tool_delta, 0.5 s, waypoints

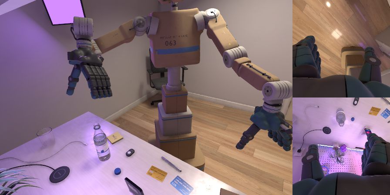R -282 252 614, -9 94 -34, 91 -6 -40, 156, tips 0 -96 181, 43 93 184, 14 93 184, -14 93 184, -43 93 184. L 493 548 559, 0 100 0, -100 0 -9, 156, tips 0 97 180, 43 -93 183, 14 -93 183, -14 -93 183, -43 -93 183. Camera 639, -3 44 90, 100 8 0

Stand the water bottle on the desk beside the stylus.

R518512489500509494500t500500500i500500500m500500500r500500500l500500500 L501500500500500500500
